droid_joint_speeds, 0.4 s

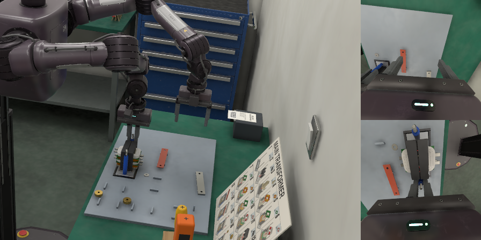R joints 102 -1 -116 98 -63 8 98, 382 58 85, 0 0 -100, -100 0 0, 12. L joints 107 23 -122 77 -69 21 55, 571 157 146, 0 0 -100, 100 1 0, 95. Torso joints 741. Base. Camera 618 -1462 975, -5 89 -46, 99 11 12

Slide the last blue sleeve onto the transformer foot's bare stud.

[-0.01, -0.01, -0.01, -0.02, 0.00, 0.00, -0.01, 0.75, 0.00, 0.00, 0.00, -0.01, 0.00, 0.01, -0.01, 0.50, 0.000, 0.000, 0.000, 0.000]
